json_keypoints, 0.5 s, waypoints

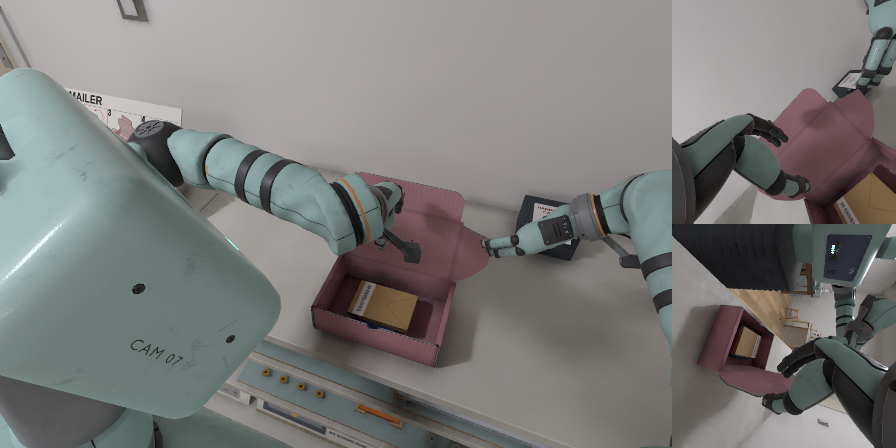R 564 -232 213, 49 51 -71, -71 70 0, 34, tips 13 16 105, 17 63 106, 3 63 105. L 497 -60 251, 32 1 -95, -95 -1 -32, 56, tips 13 -7 104, 18 -73 105, 3 -77 105. Base. Camera 20 -184 691, 68 30 -67, 38 -92 -3
{"right": {"points": [504.7, -292.7, 298.0, 583.3, -250.9, 213.1, 544.5, -212.9, 213.3], "thumb": [12.8, 16.0, 104.7], "index": [17.4, 62.7, 105.5], "middle": [3.5, 63.0, 105.4]}, "left": {"points": [459.2, -60.8, 365.3, 461.1, -60.3, 239.4, 533.1, -59.7, 263.3], "thumb": [13.1, -6.7, 104.3], "index": [18.1, -73.0, 105.4], "middle": [3.5, -77.2, 105.2]}, "base": [0.0, 0.0, 0.000]}

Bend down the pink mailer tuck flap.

{"right": {"points": [503.5, -292.7, 298.7, 582.4, -251.2, 213.8, 543.6, -213.2, 213.7], "thumb": [13.0, 16.4, 104.7], "middle": [3.0, 62.8, 105.2]}, "left": {"points": [500.1, -60.7, 410.6, 524.2, -60.4, 290.1, 572.3, -59.9, 311.2], "thumb": [13.1, -16.3, 104.3], "index": [18.1, -61.9, 105.4], "middle": [3.5, -63.8, 104.8]}}
